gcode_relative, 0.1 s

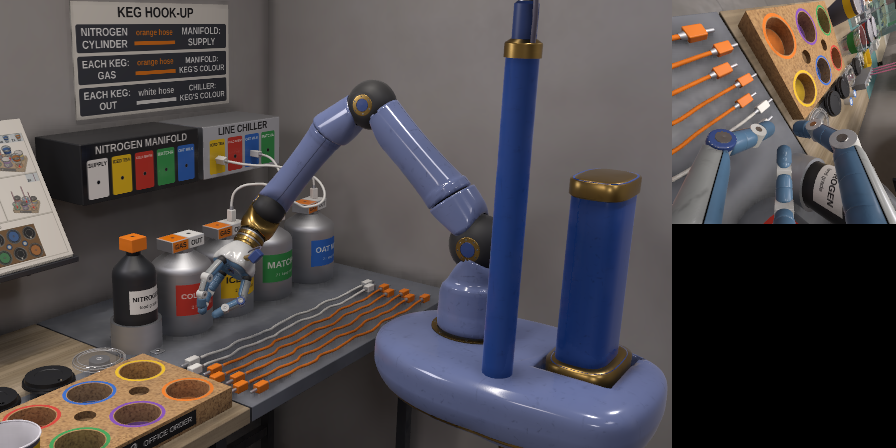R 521 249 117, 0 74 -67, 86 35 38, 25, tips 0 -21 147, 18 10 147, -18 10 147. Base. Camera -568 1346 702, 56 -79 -26, -81 -58 2

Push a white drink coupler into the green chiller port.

G91 G1 X4.2 Y0.8 Z-17.2 A0.0 B0.0 C0.0 S25.5
